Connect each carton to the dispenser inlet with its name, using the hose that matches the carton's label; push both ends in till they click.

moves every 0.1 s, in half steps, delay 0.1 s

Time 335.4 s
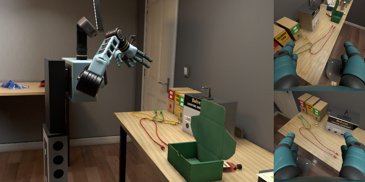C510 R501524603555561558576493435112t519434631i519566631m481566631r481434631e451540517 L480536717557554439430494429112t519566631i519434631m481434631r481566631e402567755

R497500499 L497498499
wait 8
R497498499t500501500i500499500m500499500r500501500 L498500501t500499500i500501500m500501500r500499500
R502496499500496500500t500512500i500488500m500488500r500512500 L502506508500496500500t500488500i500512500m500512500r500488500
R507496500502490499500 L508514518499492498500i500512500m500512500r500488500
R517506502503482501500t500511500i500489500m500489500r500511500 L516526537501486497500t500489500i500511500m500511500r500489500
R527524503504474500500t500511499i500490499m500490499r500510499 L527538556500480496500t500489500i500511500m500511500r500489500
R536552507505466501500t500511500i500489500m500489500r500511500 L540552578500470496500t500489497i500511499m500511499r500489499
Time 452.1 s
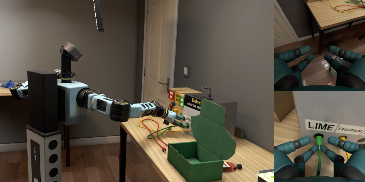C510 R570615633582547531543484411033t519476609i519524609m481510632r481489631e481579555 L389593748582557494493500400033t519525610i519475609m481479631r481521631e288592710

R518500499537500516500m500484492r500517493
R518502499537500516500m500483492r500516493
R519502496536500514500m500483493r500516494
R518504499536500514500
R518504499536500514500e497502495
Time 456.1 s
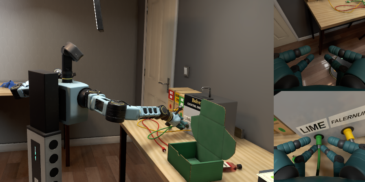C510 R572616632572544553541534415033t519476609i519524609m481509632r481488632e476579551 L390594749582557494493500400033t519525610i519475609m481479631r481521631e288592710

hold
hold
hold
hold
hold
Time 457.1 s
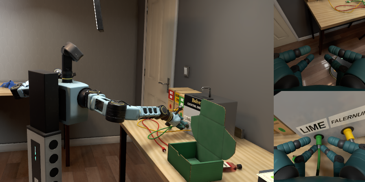C510 R572616632572544553541534415033t519476609i519524609m481509632r481488632e476579551 L390594749582557494493500400033t519525610i519475609m481479631r481521631e288592710

hold
hold
hold
hold
hold
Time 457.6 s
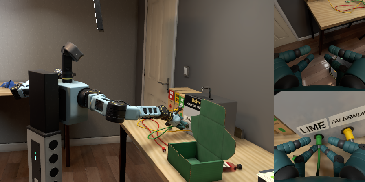C510 R572616632572544553541534415033t519476609i519524609m481509632r481488632e476579551 L390594749582557494493500400033t519525610i519475609m481479631r481521631e288592710

hold
hold
hold
hold
hold
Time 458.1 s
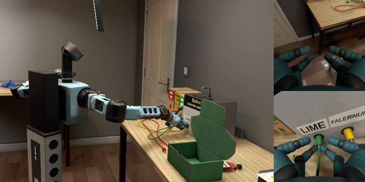C510 R572616632572544553541534415033t519476609i519524609m481509632r481488632e476579551 L390594749582557494493500400033t519525610i519475609m481479631r481521631e288592710

hold
hold
hold
hold
hold
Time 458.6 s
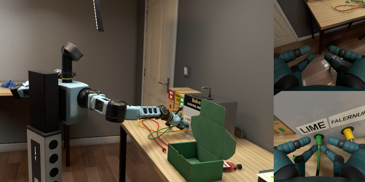C510 R572616632572544553541534415033t519476609i519524609m481509632r481488632e476579551 L390594749582557494493500400033t519525610i519475609m481479631r481521631e288592710

hold
hold
hold
hold
hold
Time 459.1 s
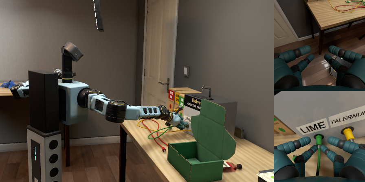C510 R572616632572544553541534415033t519476609i519524609m481509632r481488632e476579551 L390594749582557494493500400033t519525610i519475609m481479631r481521631e288592710

hold
hold
hold
hold
hold
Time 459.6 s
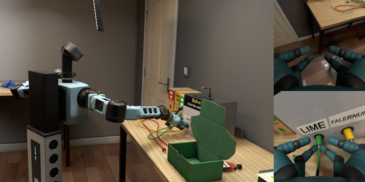C510 R572616632572544553541534415033t519476609i519524609m481509632r481488632e476579551 L390594749582557494493500400033t519525610i519475609m481479631r481521631e288592710

hold
hold
hold
hold
hold
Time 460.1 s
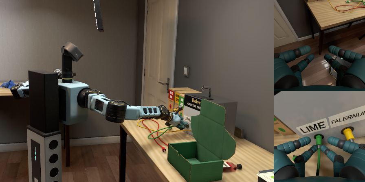C510 R572616632572544553541534415033t519476609i519524609m481509632r481488632e476579551 L390594749582557494493500400033t519525610i519475609m481479631r481521631e288592710

hold
hold
hold
hold
hold
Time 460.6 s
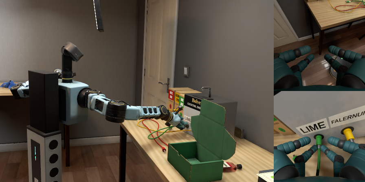C510 R572616632572544553541534415033t519476609i519524609m481509632r481488632e476579551 L390594749582557494493500400033t519525610i519475609m481479631r481521631e288592710

hold
hold
hold
hold
hold
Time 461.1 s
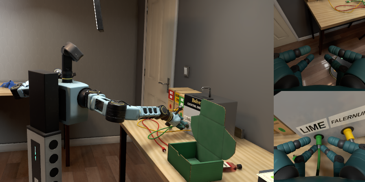C510 R572616632572544553541534415033t519476609i519524609m481509632r481488632e476579551 L390594749582557494493500400033t519525610i519475609m481479631r481521631e288592710

hold
hold
hold
hold
hold
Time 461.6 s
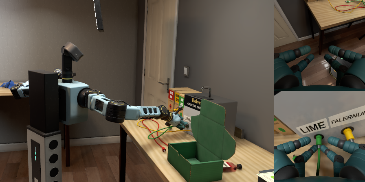C510 R572616632572544553541534415033t519476609i519524609m481509632r481488632e476579551 L390594749582557494493500400033t519525610i519475609m481479631r481521631e288592710

hold
hold
hold
hold
hold
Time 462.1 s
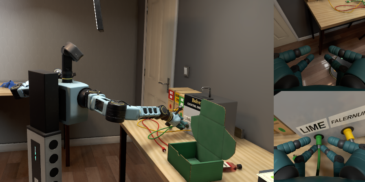C510 R572616632572544553541534415033t519476609i519524609m481509632r481488632e476579551 L390594749582557494493500400033t519525610i519475609m481479631r481521631e288592710

hold
hold
hold
hold
hold
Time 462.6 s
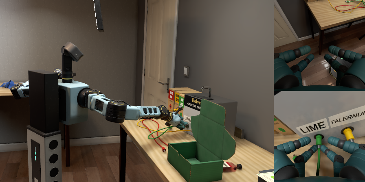C510 R572616632572544553541534415033t519476609i519524609m481509632r481488632e476579551 L390594749582557494493500400033t519525610i519475609m481479631r481521631e288592710

hold
hold
hold
hold
hold
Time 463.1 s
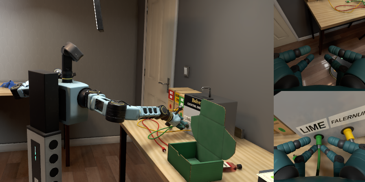C510 R572616632572544553541534415033t519476609i519524609m481509632r481488632e476579551 L390594749582557494493500400033t519525610i519475609m481479631r481521631e288592710

hold
hold
hold
hold
hold
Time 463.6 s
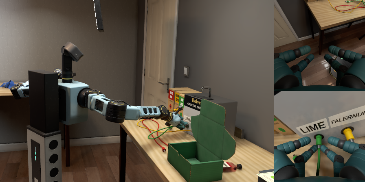C510 R572616632572544553541534415033t519476609i519524609m481509632r481488632e476579551 L390594749582557494493500400033t519525610i519475609m481479631r481521631e288592710

hold
hold
hold
hold
Rm500511500r500490500
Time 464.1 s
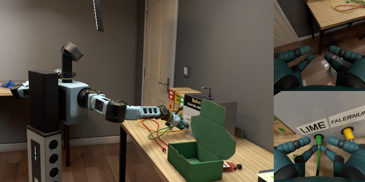C510 R572616632572544553541534415033t519476609i519524609m481509632r481488632e476579551 L390594749582557494493500400033t519525610i519475609m481479631r481521631e288592710

Rm500509499r500490499
Rm500508498r500492498
Rm500509499r500492499
Rm500505500r500497500
Rm500503501r500499500
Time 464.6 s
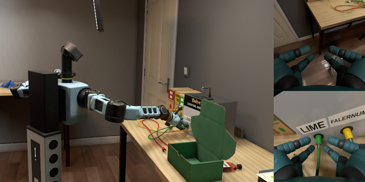C510 R571615631572544553541534415033t519476609i519524609m481518630r481479631e476579551 L390594748582557494493500400033t519525610i519475609m481479631r481521631e288592710

hold
Rr500501500
hold
hold
hold
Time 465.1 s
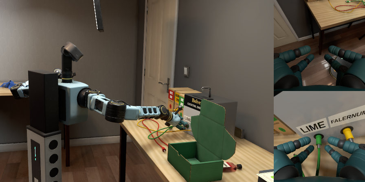C510 R571615631572545553541534415033t519476609i519524609m481521631r481478631e476579551 L390594748582557494493500400033t519525610i519475609m481479631r481521631e288592710

hold
hold
hold
hold
hold
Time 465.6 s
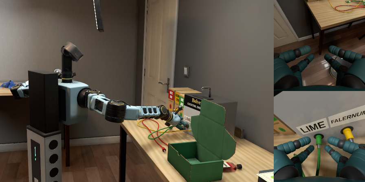C510 R571615631572545553541534415033t519476609i519524609m481521631r481479631e476579551 L390594749582557494493500400033t519525610i519475609m481479631r481521631e288592710

hold
hold
hold
hold
hold
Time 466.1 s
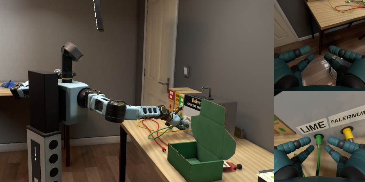C510 R571615631572545553541534415033t519476609i519524609m481521631r481479631e476579551 L390594749582557494493500400033t519525610i519475609m481479631r481521631e288592710

hold
hold
hold
hold
hold
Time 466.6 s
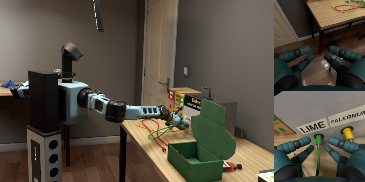C510 R571615631572545553541534415033t519476609i519524609m481521631r481479631e476579551 L390594749582557494493500400033t519525610i519475609m481479631r481521631e288592710

hold
hold
hold
hold
hold
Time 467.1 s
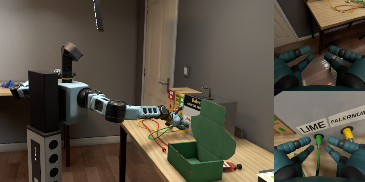C510 R571615631572545553541534415033t519476609i519524609m481521631r481479631e476579551 L390594749582557494493500400033t519525610i519475609m481479631r481521631e288592710

hold
hold
hold
hold
hold
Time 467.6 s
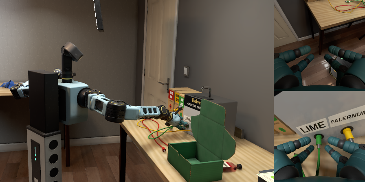C510 R571615631572545553541534415033t519476609i519524609m481521631r481479631e476579551 L390594749582557494493500400033t519525610i519475609m481479631r481521631e288592710

hold
hold
hold
hold
hold
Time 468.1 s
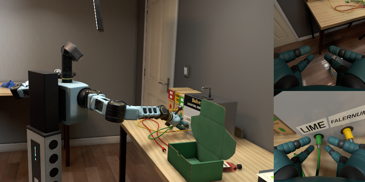C510 R571615631572545553541534415033t519476609i519524609m481521631r481479631e476579551 L390594749582557494493500400033t519525610i519475609m481479631r481521631e288592710

hold
hold
hold
hold
hold
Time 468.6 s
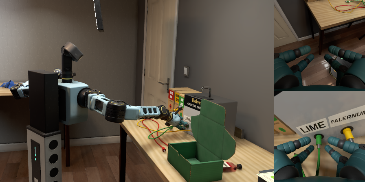C510 R571615631572545553541534415033t519476609i519524609m481521631r481479631e476579551 L390594749582557494493500400033t519525610i519475609m481479631r481521631e288592710

hold
hold
hold
hold
hold
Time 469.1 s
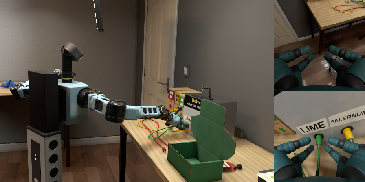C510 R571615631572545553541534415033t519476609i519524609m481521631r481479631e476579551 L390594749582557494493500400033t519525610i519475609m481479631r481521631e288592710

hold
hold
hold
hold
hold
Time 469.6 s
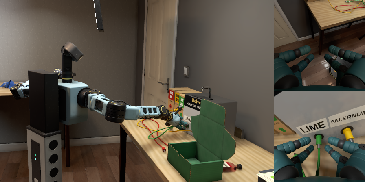C510 R571615631572545553541534415033t519476609i519524609m481521631r481479631e476579551 L390594749582557494493500400033t519525610i519475609m481479631r481521631e288592710

hold
hold
hold
hold
hold
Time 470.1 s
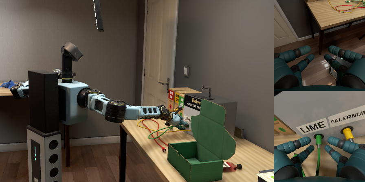C510 R571615631572545553541534415033t519476609i519524609m481521631r481479631e476579551 L390594749582557494493500400033t519525610i519475609m481479631r481521631e288592710

hold
hold
hold
hold
hold
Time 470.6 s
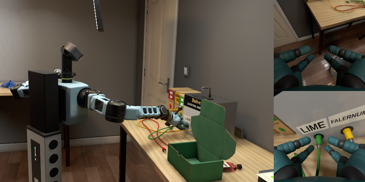C510 R571615631572545553541534415033t519476609i519524609m481521631r481479631e476579551 L390594749582557494493500400033t519525610i519475609m481479631r481521631e288592710

hold
hold
hold
hold
hold
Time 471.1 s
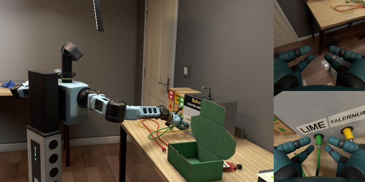C510 R571615631572545553541534415033t519476609i519524609m481521631r481479631e476579551 L390594749582557494493500400033t519525610i519475609m481479631r481521631e288592710

hold
R495492499
R492486498
R484474496496500500500
R477464492490498499500
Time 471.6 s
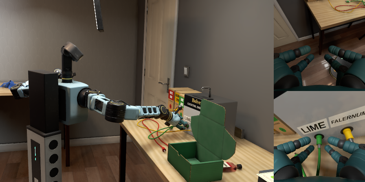C510 R571614631572544553541534415033t519476609i519524609m481521631r481479631e475579551 L390594749582557494493500400033t519525610i519475609m481479631r481521631e288592710

R469454490483496498500
R465450490476494498500
R461454497473488497500
R461464504472482495500
R466476513478474494500
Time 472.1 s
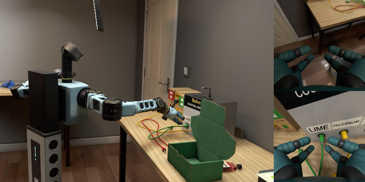C510 R565606629571550549544523413033t519476609i519524609m481521631r481479631e471576549 L390594748582557494493500400033t519525610i519475609m481479631r481521631e288592710

R470486520484466493500
R473496525491460492500e497502499
R473500529495456491500e500510500
R475502533498454492500
R475504533499454491500
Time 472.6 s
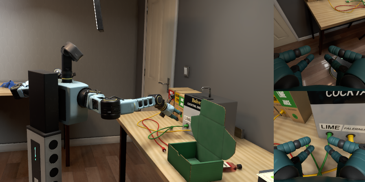C510 R558603634562553559564510424033t519476609i519524609m481521631r481479631e470575548 L390594749582557494493500400033t519525610i519475609m481479631r481521631e288592710

R475504533501454490500
R477504532501454490500
R477502529502458492500
R480502525502464492500
R485502518501472495500
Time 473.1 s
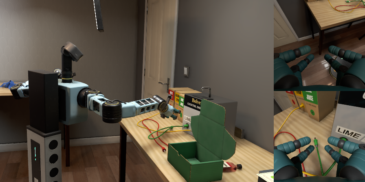C510 R553604641543550575585505448033t519476609i519524609m481521631r481479631e472579549 L390594748582557494493500400033t519525610i519475609m481479631r481521631e288592710

R489500513502480496500
hold
hold
hold
hold
